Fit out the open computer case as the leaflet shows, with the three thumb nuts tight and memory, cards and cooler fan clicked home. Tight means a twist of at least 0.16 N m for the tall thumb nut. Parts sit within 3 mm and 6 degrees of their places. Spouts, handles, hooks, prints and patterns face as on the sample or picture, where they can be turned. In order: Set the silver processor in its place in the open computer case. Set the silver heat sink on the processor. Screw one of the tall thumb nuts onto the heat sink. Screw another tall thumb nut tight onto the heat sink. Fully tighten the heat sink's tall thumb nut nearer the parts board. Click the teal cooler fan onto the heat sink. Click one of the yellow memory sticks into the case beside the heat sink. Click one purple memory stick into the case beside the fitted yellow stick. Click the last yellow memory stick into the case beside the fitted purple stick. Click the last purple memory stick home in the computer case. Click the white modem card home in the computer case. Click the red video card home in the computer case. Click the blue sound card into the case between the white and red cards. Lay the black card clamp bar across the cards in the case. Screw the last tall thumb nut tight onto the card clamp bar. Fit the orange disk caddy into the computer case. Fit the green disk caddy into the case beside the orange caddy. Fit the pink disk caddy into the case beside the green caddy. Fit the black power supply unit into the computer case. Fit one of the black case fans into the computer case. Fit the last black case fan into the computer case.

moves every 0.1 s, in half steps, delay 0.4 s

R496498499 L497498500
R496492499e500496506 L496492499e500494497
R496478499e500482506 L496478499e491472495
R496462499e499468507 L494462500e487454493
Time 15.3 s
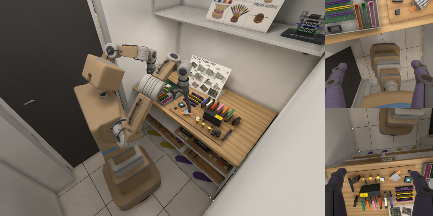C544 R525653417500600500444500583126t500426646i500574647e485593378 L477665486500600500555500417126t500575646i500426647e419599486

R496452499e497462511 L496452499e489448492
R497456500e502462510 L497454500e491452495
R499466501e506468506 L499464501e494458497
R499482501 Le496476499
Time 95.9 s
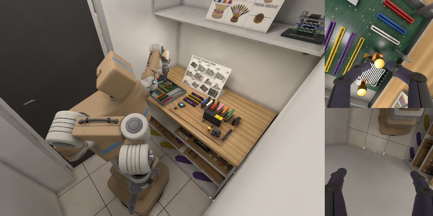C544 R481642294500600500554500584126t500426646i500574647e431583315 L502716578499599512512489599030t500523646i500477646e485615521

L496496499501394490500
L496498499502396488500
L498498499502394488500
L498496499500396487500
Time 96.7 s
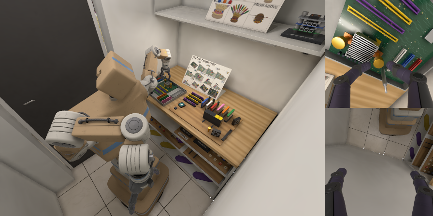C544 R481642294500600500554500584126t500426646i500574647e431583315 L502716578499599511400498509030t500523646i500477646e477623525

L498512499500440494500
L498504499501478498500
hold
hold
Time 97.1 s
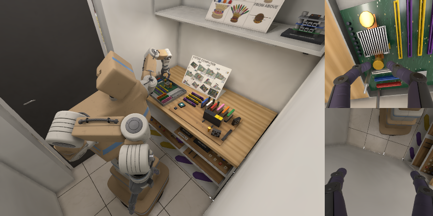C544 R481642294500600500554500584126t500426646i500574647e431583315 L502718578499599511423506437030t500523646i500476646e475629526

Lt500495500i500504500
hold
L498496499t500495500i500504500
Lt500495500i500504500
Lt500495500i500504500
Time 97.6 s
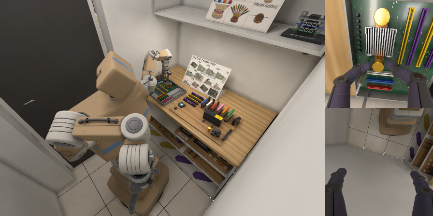C544 R481642293500600500554500584126t500426646i500574647e431583315 L502719578498599511430507429030t500523646i500477646e475631527

Lt500498499i500502499
Lt500495498i500507498
Lt500492496i500513495
L498498499500506500500t500490496i500515495
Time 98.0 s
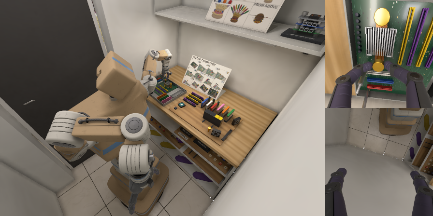C544 R481642293500600500554500584126t500426646i500574647e431583315 L502719578498599511429507429021t500518646i500480647e475630527

L498496499499544504500t500490496
L498496499500586508500
L498496499498604512500
L499496498498606512500
L499496498499606510500
L497496497499606510500
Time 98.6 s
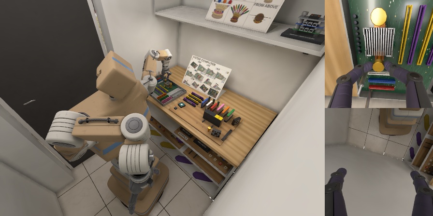C544 R481642294500600500554500584126t500426646i500574647e431583315 L502719578499599511415505447018t500517646i500482646e476628526

L497496497500606513500
L498496499500608513500
L498496499498608512500
L496496499500604513500t500488496i500511497
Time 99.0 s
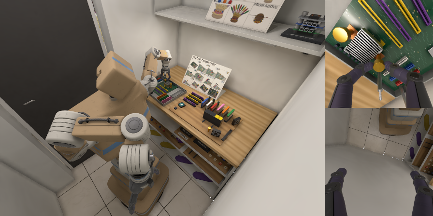C544 R481642294500600500554500584126t500426646i500574647e431583315 L502719578499599511403496524018t500518646i500483646e478624525

L496496499500604513500
L498496499500608513500
L499496498501608511500
L499496498499606510500
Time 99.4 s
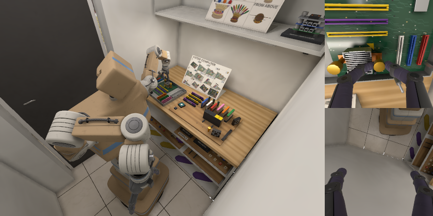C544 R481642293500600500554500584126t500426646i500574647e431583315 L502719578499599511451490586018t500518646i500484645e482620523

L498496499498608512500
L499498498500606513500
L499498498501606511500
L499498498499606510500
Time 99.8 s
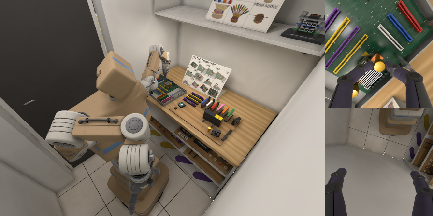C544 R481642294500600500554500584126t500426646i500574647e431583315 L502719578499599511529489595018t500519647i500484645e487617522

L499498498499604510500
L499498498499604510500
L497498497498608512500
L497498497498608512500
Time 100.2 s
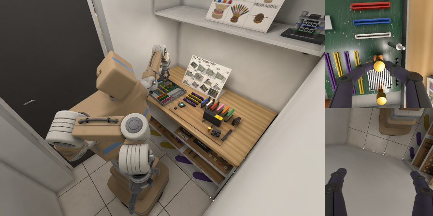C544 R481642294500600500554500584126t500426646i500574647e431583315 L502719578499599512590496544018t500518647i500483646e492617520

L497498497498606512500
L497498497499606510500
L497498497499606510500t500490496i500514495
L496498499501604511500
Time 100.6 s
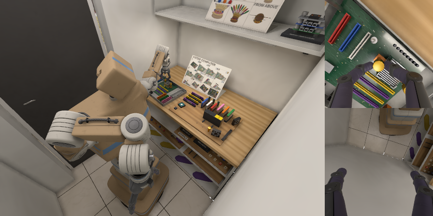C544 R481642294500600500555500584126t500426646i500574647e431583315 L502719578499599511594505466018t500517646i500482647e497619519

L496498499500606513500e515518500
L496498499498606512500
L498498499498606512500
L498498499499600510500
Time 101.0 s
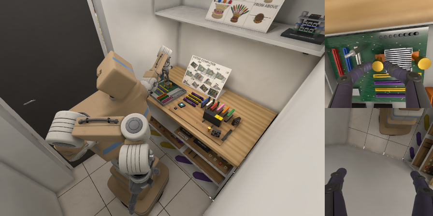C544 R481642293500600500554500584126t500426646i500574647e430583315 L502719578499599511540510409018t500516646i500481647e502622519

L498498499500562506500
hold
L498498499500504500500
hold
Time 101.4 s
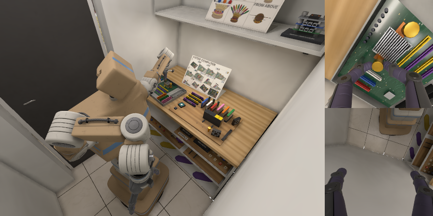C544 R481642293500600500554500584126t500426646i500574647e430583315 L502719578498599511463509408018t500516646i500481647e504627519

hold
Lt500493498i500512496
Lt500498499i500504499
Lt500501500i500499500
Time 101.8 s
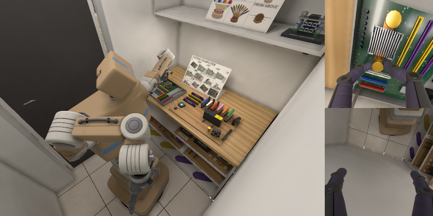C544 R481642293500600500554500584126t500426646i500574647e431583315 L502719578498599511445508417018t500516646i500481647e505627519

Lt500503500i500497500
Lt500505500i500495500
hold
Lt500503500i500498500
Lt500502500
L496494499
L498484499i500501500
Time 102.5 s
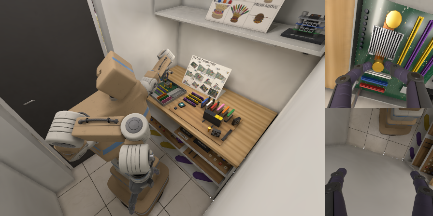C544 R481642294500600500554500584126t500426646i500574647e431583315 L502719578499599511446508417027t500521646i500477647e505627519

L499476498501492498500
L499482498500454494500
L496492499501414490500
L496496499502394488500
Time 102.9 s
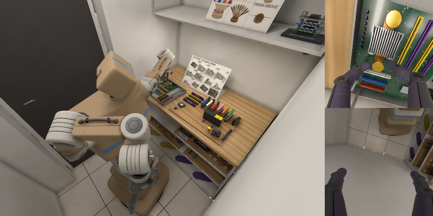C544 R481642294500600500554500584126t500426646i500574647e431583315 L502718578498599511446508417030t500523646i500476647e505627518

L498496499502390488500
L498496499502392488500
L496496501502392488500
L496496501502392488500
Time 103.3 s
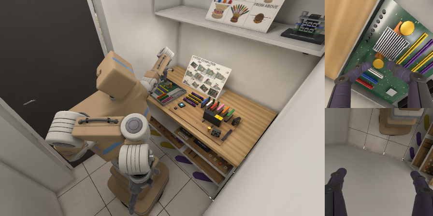C544 R481642294500600500554500584126t500426646i500574647e431583315 L502716578499599511498511401030t500523646i500477647e503622518

L498498499502390488500
L498498499502390488500
L498496499502394488500
L498496499502392488500
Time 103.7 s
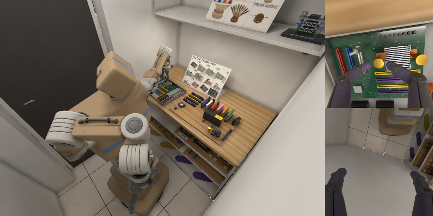C544 R481642294500600500554500584126t500426646i500574647e431583315 L502716578499599511571508430030t500523646i500477647e499618518

L498496499502390488500
L496498499502392488500
L496496499502390488500
L498496499502392488500
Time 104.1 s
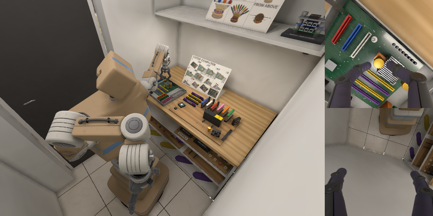C544 R481642294500600500554500584126t500426646i500574647e431583315 L502716578499599511600500506030t500523646i500477647e494615519

L498496499502392488500
L498498499502392488500
L498498499502392488500
L498498499502392488500
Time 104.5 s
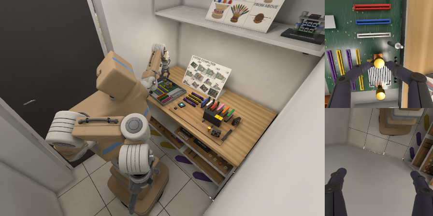C544 R481642294500600500554500584126t500426646i500574647e431583315 L502716578499599511563492577030t500523646i500477647e488615520

L498496499500392487500
L498496499500392487500
L496496499502390488500
L496498499502392488500
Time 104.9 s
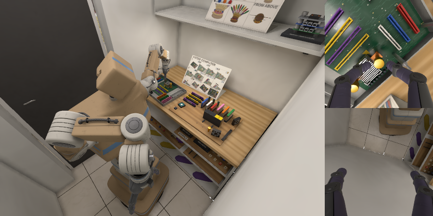C544 R481642294500600500554500584126t500426646i500574647e431583315 L502716578499599512486488598030t500523646i500477647e483617522

L498498499502394488500
L498498499500392487500
L498498499500390487500
L498508499502390488500
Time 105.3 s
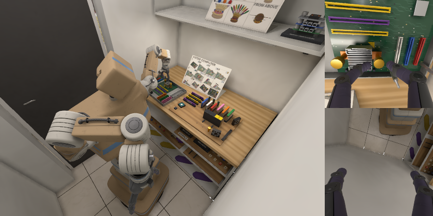C544 R481642294500600500554500584126t500426646i500574647e431583315 L502716578499599511417493556030t500523646i500477647e479620524

L498518499502398488500
L496512499500438494500
L496502499501478498500
hold
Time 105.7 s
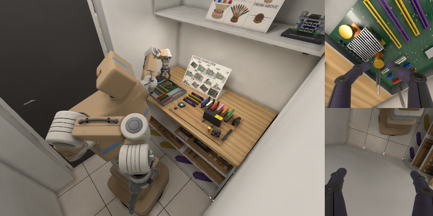C544 R481642294500600500554500584126t500426646i500574647e431583315 L502717578499599511403501477030t500523646i500477647e476626526

hold
Lt500495500i500506499
hold
Lt500495500i500506500
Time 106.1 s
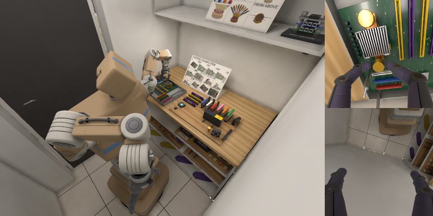C544 R481642294500600500554500584126t500426646i500574647e431583315 L502719578499599511413505451030t500523646i500477647e475629526

Lt500495500i500501500
Lt500498499i500503499
Lt500495498i500509497
Lt500492496i500515494
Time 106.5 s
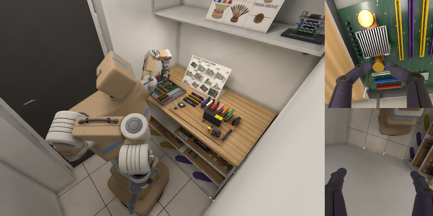C544 R481642294500600500554500584126t500426646i500574647e431583315 L502719578499599511413504451021t500518646i500481647e476629526

Lt500491496i500515494
L496496499500508500500t500490496i500515494
L496496499499546504500t500490497
L498496499499586510500
L498496499500602513500
L498496499500608513500
L498496499498608512500
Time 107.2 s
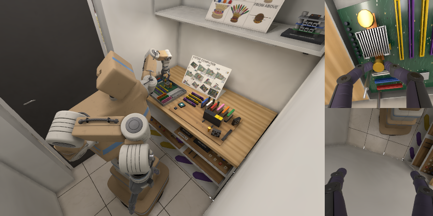C544 R481642294500600500554500584126t500426646i500574647e431583315 L502719578499599511410504457018t500517645i500482646e476628526

L498496499498606512500
L496496499498608512500
L496496499498608512500i500513496
L498496499501606511500
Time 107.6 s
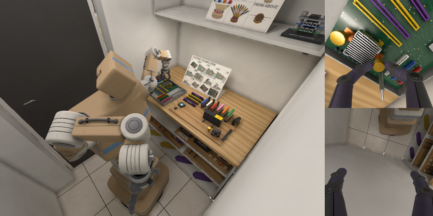C544 R481642293500600500554500584126t500426646i500574647e431583315 L502719578498599512405495532018t500518646i500483646e479623525

L498496499501606511500
L498496499500610513500
L498496499500608513500
L499496498498606512500
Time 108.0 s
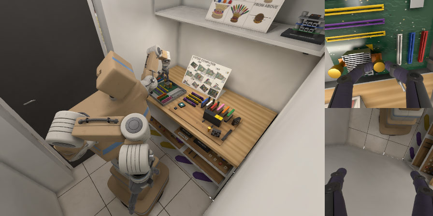C544 R481642294500600500554500584126t500426646i500574647e431583315 L502719578499599511459489590018t500518646i500483645e483620523

L499496498498608512500
L499496498499608510500
L499498498501608511500
L499498498501610511500
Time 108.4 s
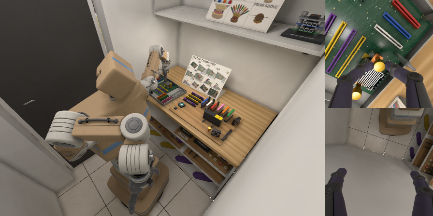C544 R481642294500600500554500584126t500426646i500574647e431583315 L502719578499599511538490592018t500519647i500483646e488617521

L499496498498606512500
L499498498498606512500
L497498497498606512500
L497498497498608512500
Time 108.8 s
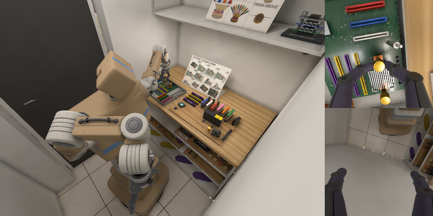C544 R481642294500600500554500584126t500426646i500574647e431583315 L502719578499599512594497534018t500518646i500483646e493617520

L497498497499606510500
L497498497499608510500
L496498499498608512500
L496498499500608513500
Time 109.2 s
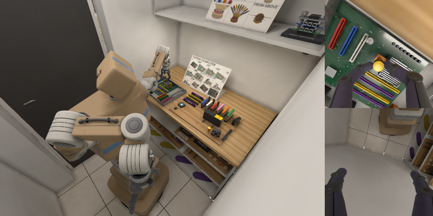C544 R481642294500600500555500584126t500426646i500574647e431583315 L502719578499599511590506456018t500517646i500482647e498619519

L496498499500608513500
L496498499498608512500
L498498499499600510500
L498498499500562506500
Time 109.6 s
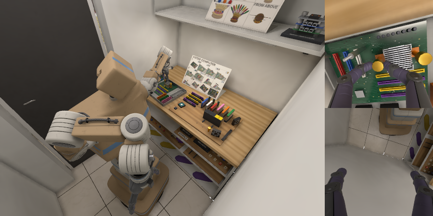C544 R481642293500600500554500584126t500426646i500574647e430583315 L502719578499599511529511405018t500516646i500481647e502623519

L498496499499524502500i500516494
hold
hold
Lt500494498i500512496
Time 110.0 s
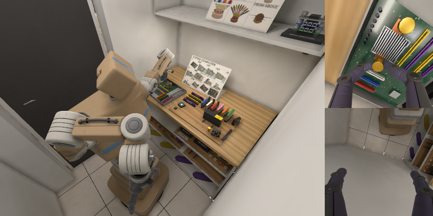C544 R481642294500600500554500584126t500426646i500574647e430583315 L502719578499599511456509411018t500516646i500481647e505627519

Lt500498499i500504499
Lt500501500i500499500
Lt500503500i500497500
Lt500505500i500495500
hold
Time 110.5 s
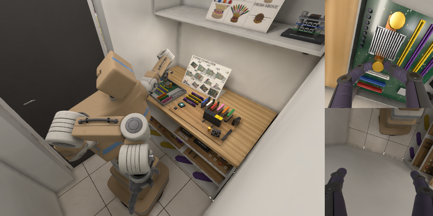C544 R481642294500600500554500584126t500426646i500574647e431583315 L502719578499599511452509413020t500517646i500481647e505627519

L496498499i500498500
hold
L498496499t500501500i500501499
L498486499
L499476498501492498500
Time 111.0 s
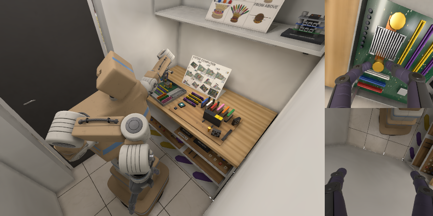C544 R481642294500600500554500584126t500426646i500574647e431583315 L502719578499599511452509413029t500522646i500476647e505627519

L497480497502456494500
L496490499501418490500
L498496499499400489500
L498498499501396490500
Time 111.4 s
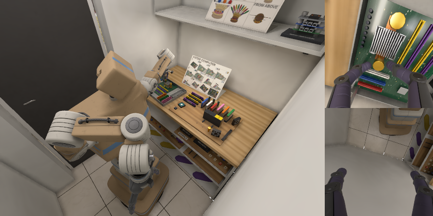C544 R481642294500600500554500584126t500426646i500574647e431583315 L502717578499599511454509412029t500523646i500477647e505626518

L498498499502394488500
L498496499502394488500
L496496499502398488500
L498496499502396488500
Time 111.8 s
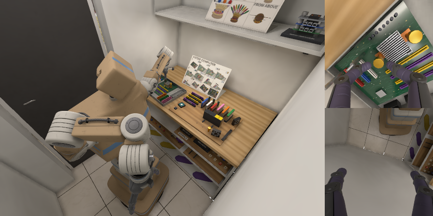C544 R481642294500600500554500584126t500426646i500574647e431583315 L502716578499599511521511403029t500523646i500477646e502621518

L498498499502396488500
L498498499502396488500
L496496499501396490500
L496496499501398490500
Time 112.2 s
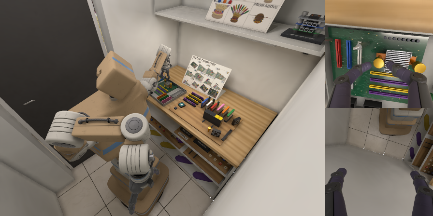C544 R481642293500600500554500584126t500426646i500574647e431583315 L502716578500599511585506448029t500523646i500477646e498617518

L498496499502394488500
L498496499502394488500
L498498499502396488500
L498498501502398488500
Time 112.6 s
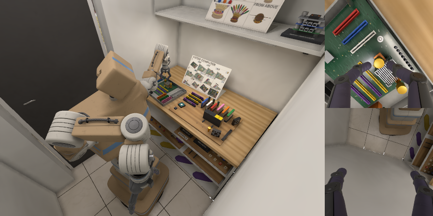C544 R481642294500600500554500584126t500426646i500574647e431583315 L502716578499599511597498523029t500523646i500477646e493615519

L498496499502396488500
L498496499500396487500
L498496499500396487500
L498498499501396490500
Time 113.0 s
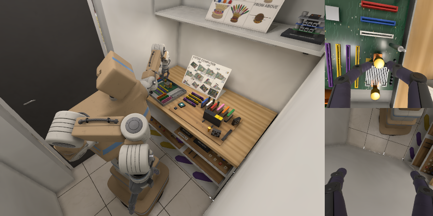C544 R481642294500600500554500584126t500426646i500574647e431583315 L502716578499599512551490585029t500523646i500477646e488615521

L498498499501396490500
L498496499502396488500
L496496499500394487500
L496500499500394487500
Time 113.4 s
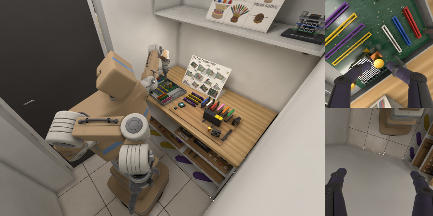C544 R481642294500600500554500584126t500426646i500574647e431583315 L502716578499599511475489596029t500523646i500477646e483617522

L498510499502396488500
L498518499501404490500
L498512499500440494500
hold
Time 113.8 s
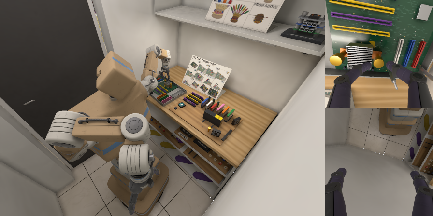C544 R481642294500600500554500584126t500426646i500574647e431583315 L502716578499599511413494549029t500523646i500477646e479621524

hold
hold
Lt500495500i500504500
hold
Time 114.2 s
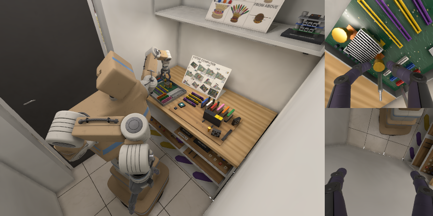C544 R481642294500600500554500584126t500426646i500574647e431583315 L502719578499599511400498504029t500523646i500477646e478625525

Li500504500
Lt500495500i500505500
Lt500501500i500501500
Lt500497499i500505499
Lt500493497i500510496
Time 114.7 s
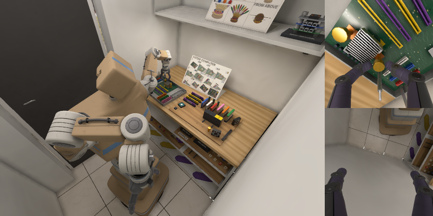C544 R481642294500600500554500584126t500426646i500574647e431583315 L502719578499599511400498505022t500519646i500480646e478625525

L496498499t500490496i500514494
L496498499499522502500
L496496499500562506500t500490497i500514495
L498496499499592510500
L496496499499600510500
L498496499499602510500
L498496499501602511500
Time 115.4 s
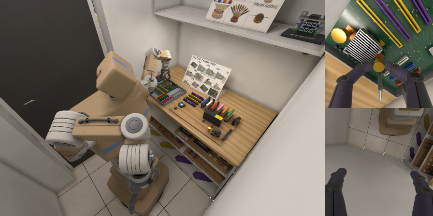C544 R481642294500600500554500584126t500426646i500574647e431583315 L502719578499599511402497518019t500517645i500482646e478624525

L496496499501578509500t500491497i500511497
L496496499501538504500t500494498i500507498
Lt500495498i500505499
hold
